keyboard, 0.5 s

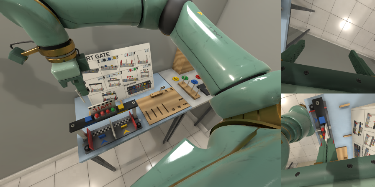R -184 244 231, 0 100 0, -44 0 90, 1. L -498 282 36, 0 100 0, -81 0 -58, 110. Base. Camera 531, 0 74 67, 100 0 0

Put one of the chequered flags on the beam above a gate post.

R> a54 f58 s41 x1
